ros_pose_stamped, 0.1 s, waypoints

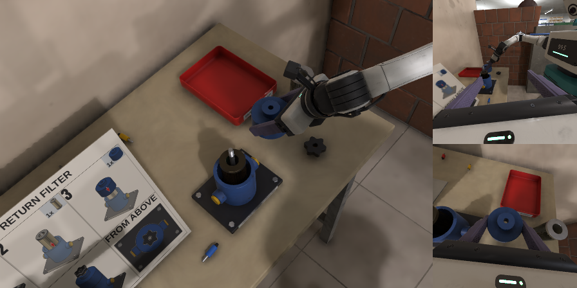R 591 -293 939, 64 -4 -77, -7 -100 0, 88. L 445 181 1128, -7 -98 -20, -99 5 11, 128. Camera 305 171 1695, 38 -38 -84, -81 -57 -12
right_pose: {position: {x: 0.5908, y: -0.2930, z: 0.9385}, orientation: {x: 0.940, y: -0.033, z: 0.339, w: 0.011}}
right_gripper: {position: 0.0876}
left_pose: {position: {x: 0.4451, y: 0.1812, z: 1.1280}, orientation: {x: 0.558, y: -0.537, z: 0.403, w: 0.488}}
left_gripper: {position: 0.1280}

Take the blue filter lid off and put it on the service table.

right_pose: {position: {x: 0.5895, y: -0.2971, z: 0.8904}, orientation: {x: 0.940, y: -0.042, z: 0.340, w: 0.014}}
right_gripper: {position: 0.0776}
left_pose: {position: {x: 0.4448, y: 0.1816, z: 1.1281}, orientation: {x: 0.558, y: -0.537, z: 0.403, w: 0.488}}
